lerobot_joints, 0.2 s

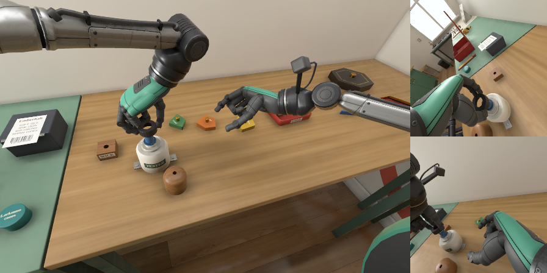R joints 17 84 -20 120 113 -26 29, 476 -192 971, -2 82 -57, 100 2 -1, 39, tips 15 9 125, 15 84 126, 6 44 74, -10 40 66, -22 39 59. L joints 115 -2 -111 72 99 -110 156, 496 0 967, 0 -2 -100, -1 -100 2, 37, tips 15 -21 124, 23 -71 125, 6 -73 125, -10 -43 55, -22 -42 50. Torso joints 234. Base. Head -17 39. Camera 141 -25 1285, 65 -23 -73, -29 -96 4
{"right_j1.pos": 16.9, "right_j2.pos": 83.6, "right_j3.pos": -20.1, "right_j4.pos": 120.0, "right_j5.pos": 112.8, "right_j6.pos": -26.4, "right_j7.pos": 28.9, "right_grip.pos": 41, "right_thumb_x.pos": 14.7, "right_thumb_y.pos": 9.4, "right_thumb_z.pos": 124.5, "right_index_x.pos": 14.7, "right_index_y.pos": 83.9, "right_index_z.pos": 125.6, "right_middle_x.pos": 6.3, "right_middle_y.pos": 43.6, "right_middle_z.pos": 74.0, "right_ring_x.pos": -9.9, "right_ring_y.pos": 39.9, "right_ring_z.pos": 65.6, "right_little_x.pos": -21.6, "right_little_y.pos": 39.1, "right_little_z.pos": 59.4, "left_j1.pos": 115.3, "left_j2.pos": -1.6, "left_j3.pos": -110.5, "left_j4.pos": 71.6, "left_j5.pos": 99.3, "left_j6.pos": -109.7, "left_j7.pos": 155.8, "left_grip.pos": 38, "left_thumb_x.pos": 15.2, "left_thumb_y.pos": -20.5, "left_thumb_z.pos": 124.4, "left_index_x.pos": 22.9, "left_index_y.pos": -71.4, "left_index_z.pos": 125.4, "left_middle_x.pos": 6.4, "left_middle_y.pos": -72.9, "left_middle_z.pos": 125.2, "left_ring_x.pos": -9.8, "left_ring_y.pos": -43.4, "left_ring_z.pos": 55.4, "left_little_x.pos": -22.1, "left_little_y.pos": -41.9, "left_little_z.pos": 50.5, "t1.pos": 233.6, "forward.pos": 0.0, "left.pos": 0.0, "turn_left.pos": 0.0, "pan.pos": -17.1, "tilt.pos": 39.0}

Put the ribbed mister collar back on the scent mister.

{"right_j1.pos": 16.9, "right_j2.pos": 83.6, "right_j3.pos": -20.1, "right_j4.pos": 120.0, "right_j5.pos": 112.8, "right_j6.pos": -26.4, "right_j7.pos": 28.9, "right_grip.pos": 41, "right_thumb_x.pos": 14.9, "right_thumb_y.pos": 8.9, "right_thumb_z.pos": 124.5, "right_index_x.pos": 14.8, "right_index_y.pos": 84.1, "right_index_z.pos": 125.6, "right_middle_x.pos": 6.2, "right_middle_y.pos": 43.5, "right_middle_z.pos": 73.7, "right_ring_x.pos": -10.0, "right_ring_y.pos": 40.0, "right_ring_z.pos": 65.4, "right_little_x.pos": -21.4, "right_little_y.pos": 39.1, "right_little_z.pos": 59.4, "left_j1.pos": 115.1, "left_j2.pos": -1.6, "left_j3.pos": -110.6, "left_j4.pos": 71.4, "left_j5.pos": 99.2, "left_j6.pos": -109.6, "left_j7.pos": 155.5, "left_grip.pos": 23, "left_thumb_x.pos": 16.1, "left_thumb_y.pos": -35.5, "left_thumb_z.pos": 121.3, "left_index_x.pos": 22.2, "left_index_y.pos": -66.3, "left_index_z.pos": 124.4, "left_middle_x.pos": 6.3, "left_middle_y.pos": -64.9, "left_middle_z.pos": 123.1, "left_ring_x.pos": -9.9, "left_ring_y.pos": -43.6, "left_ring_z.pos": 55.3, "left_little_x.pos": -21.5, "left_little_y.pos": -41.1, "left_little_z.pos": 51.2, "t1.pos": 233.6, "forward.pos": 0.0, "left.pos": 0.0, "turn_left.pos": 0.0, "pan.pos": -17.1, "tilt.pos": 39.0}
